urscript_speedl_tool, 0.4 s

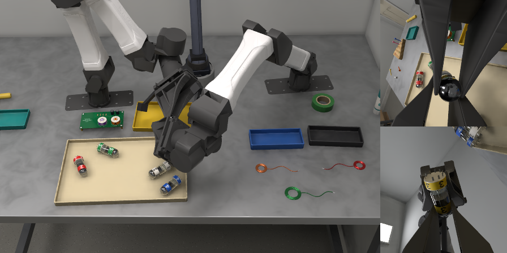R -69 827 868, 21 8 -97, 58 79 19, 21. L -98 849 861, -74 50 44, 61 78 14, 24. Camera 955, -2 70 71, 100 2 0

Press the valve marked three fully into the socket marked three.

speedl(in_tool([0.011, -0.003, -0.002, 0.03, -0.04, -0.05]), a=5) # right
rq_move(219) # right
speedl(in_tool([-0.001, -0.004, -0.002, 0.00, 0.00, 0.03]), a=5) # left
rq_move(208) # left
